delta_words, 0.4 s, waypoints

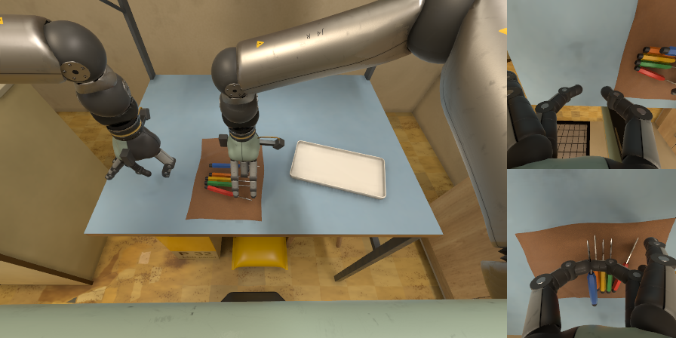R -18 524 372, 4 100 6, -5 6 -100, 0, tips 0 -10 129, 23 82 143, 0 5 131, -23 83 142. L -244 475 321, 1 100 0, 100 -1 -3, 28, tips 0 24 145, 23 -103 129, 0 -22 147, -23 -103 129. Base. Camera 576, 0 82 57, 100 0 0

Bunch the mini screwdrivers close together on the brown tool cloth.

R left 15 down 19 near 12 tipnear 6 cw 1 tipleft 2t500504498i500500500m500494496r500500500 L right 0 tipaway 0 open 1t500500500i500500500m500500499r500500500 B500500500
